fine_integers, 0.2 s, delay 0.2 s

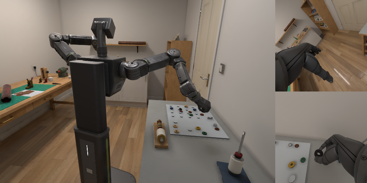R 153 -651 218, 44 -5 -90, -12 -99 0, 14, tips 13 21 104, 13 57 105, 5 37 55, -8 35 50, -18 34 45. L 443 265 433, 0 0 -100, -100 0 0, 81, tips 13 10 103, 18 -89 104, 3 -89 105, -11 -90 102, -24 -88 86. Base. Camera -818 -605 626, 88 36 -31, 38 -92 2
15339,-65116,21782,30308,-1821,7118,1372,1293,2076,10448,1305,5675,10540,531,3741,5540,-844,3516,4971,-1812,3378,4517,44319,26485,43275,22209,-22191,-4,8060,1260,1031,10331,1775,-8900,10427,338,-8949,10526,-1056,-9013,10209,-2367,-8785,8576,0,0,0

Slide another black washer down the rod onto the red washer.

4512,-70345,23882,28982,-6463,6744,0,1374,2699,10335,1356,5154,10381,528,3697,5571,-852,3531,4956,-1779,3379,4509,44306,26484,43284,22217,-22195,4,8060,1260,1028,10332,1775,-8898,10428,338,-8947,10526,-1057,-9014,10208,-2368,-8784,8577,-16,-12,-3
